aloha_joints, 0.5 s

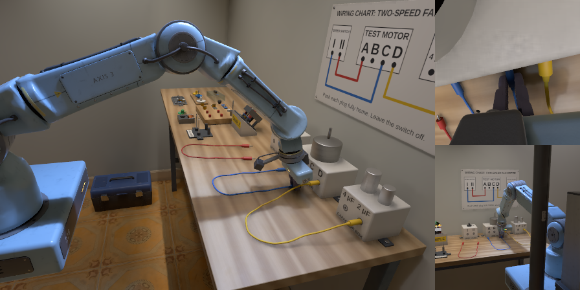R joints -9 64 -11 67 3 41 -12, 761 40 15, 26 -1 -97, -5 -100 0, 11. Torso joints 523. Camera 365 -526 439, 25 87 -43, 97 -26 3
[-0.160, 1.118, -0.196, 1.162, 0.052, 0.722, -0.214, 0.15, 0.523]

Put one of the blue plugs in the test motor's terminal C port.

[-0.153, 1.046, -0.188, 1.167, 0.018, 0.794, -0.264, 0.00, 0.523]
